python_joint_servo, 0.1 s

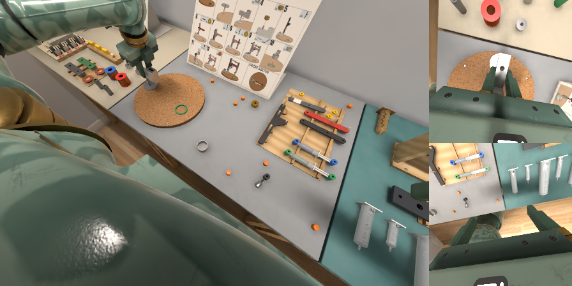R joints 126 58 -75 134 -106 132 -146, 347 -222 256, 0 0 -100, 0 -100 0, 110. L joints 101 88 -90 112 112 -114 -28, 428 515 84, 1 27 -96, 100 -1 0, 22. Torso joints 205. Base. Head 34 63. Camera 179 36 437, 37 26 -89, 57 -82 0
right.servo_j([2.197, 1.010, -1.313, 2.344, -1.852, 2.299, -2.550])
right.gripper.move(0.110)
left.servo_j([1.770, 1.528, -1.567, 1.957, 1.960, -1.996, -0.494])
left.gripper.move(0.022)
torso.move(0.205)
base.move(0.000, 0.000, 0.000)
head.move(0.601, 1.100)

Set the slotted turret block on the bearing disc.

left.servo_j([1.764, 1.529, -1.569, 1.957, 1.951, -1.986, -0.499])
left.gripper.move(0.000)
head.move(0.599, 1.099)
